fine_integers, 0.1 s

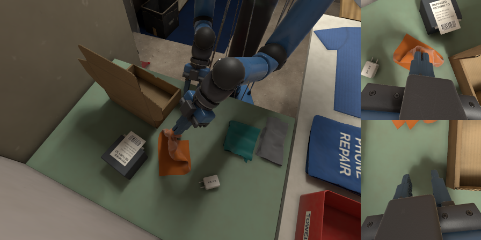R 482 -94 88, 56 4 -83, 7 -100 0, 38. L 691 -43 203, 49 -37 -79, -61 -79 0, 2. Base. Camera 891 76 702, -41 -23 -88, -45 89 -2
48242,-9430,8846,-29802,-1074,-9138,3794,69070,-4334,20316,26451,-9009,9064,216,0,0,0

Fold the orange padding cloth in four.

48242,-9429,8845,-29802,-1074,-9136,3794,70779,-3749,19373,26554,-8635,9185,0,20,-1,0
